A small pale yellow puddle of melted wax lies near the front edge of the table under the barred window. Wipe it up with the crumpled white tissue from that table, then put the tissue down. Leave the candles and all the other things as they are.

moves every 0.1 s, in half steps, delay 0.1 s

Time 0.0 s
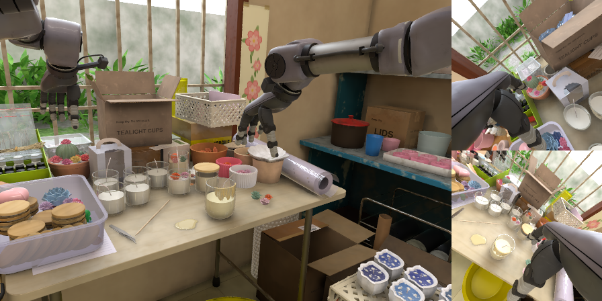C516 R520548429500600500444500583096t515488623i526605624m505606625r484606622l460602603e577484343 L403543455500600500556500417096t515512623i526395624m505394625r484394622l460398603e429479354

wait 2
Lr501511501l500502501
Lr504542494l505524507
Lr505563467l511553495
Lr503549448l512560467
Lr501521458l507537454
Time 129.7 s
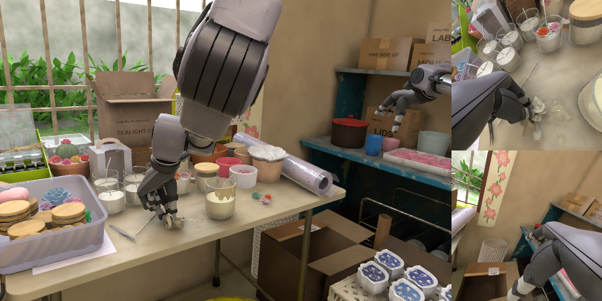C516 R636544510477593529501470595096t515488623i526605624m505606625r484606622l460602603e648515392 L470593426528595485571469437000t514461625i521450625m505451625r488457556l472460551e499504348

hold
hold
hold
L498498498
hold
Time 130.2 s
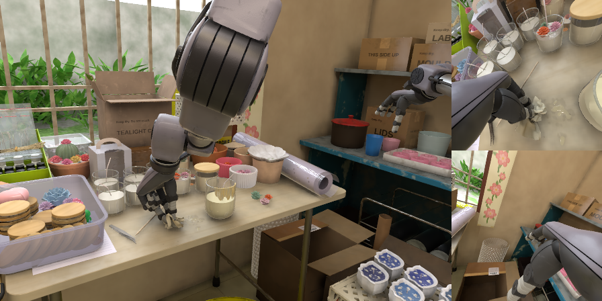C516 R636544510477593529501470595096t515488623i526605624m505606625r484606622l460602603e648515392 L470593426528595485571469437000t514461625i521450625m505451625r488457556l472460551e498504348

hold
hold
L502492500
L504482498
L518476491506498504500
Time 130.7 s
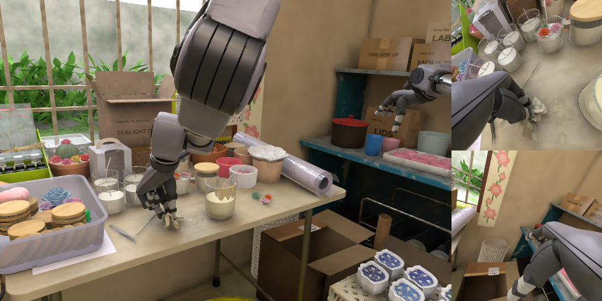C516 R636544510477593529501470595096t515488623i526605624m505606625r484606622l460602603e648515392 L470592426528595485571469437000t514461625i521450625m505451625r488457556l472460551e498503347

L535478486514496505500
L555486477522494505500
L561496476526492507500
L555506481524492507500
L545512487520492505500
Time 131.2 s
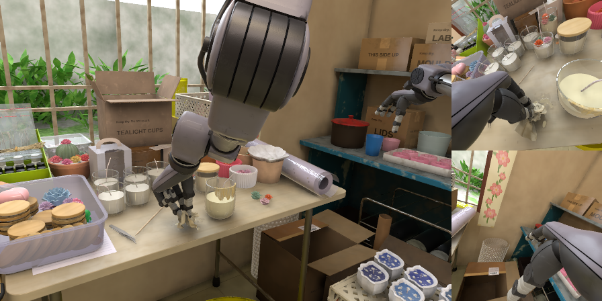C516 R636544509477593529501470595096t515488623i526605624m505606625r484606622l460602603e648515392 L481588422523597502576483437000t514461625i521450626m505451625r488457556l472460551e507500337

L524518501512496503500
L507520510
L497516514
L497514510
hold
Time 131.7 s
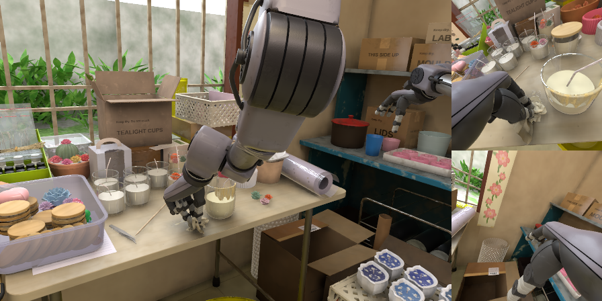C516 R636544510477593529501470595096t515488623i526605624m505606625r484606622l460602603e648515392 L485592423521597509578490438000t514461625i521450626m505451625r488457556l472460551e516502336

hold
hold
hold
hold
hold
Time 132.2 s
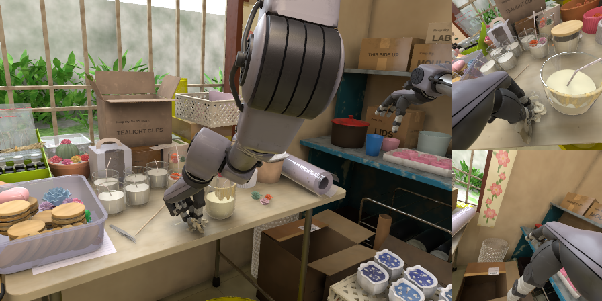C516 R636544510477593529501470595096t515488623i526605624m505606625r484606622l460602603e648515392 L485593424521597509578489438000t514461625i521450626m505451625r488457556l472460551e516503337

L498500502
hold
hold
hold
hold
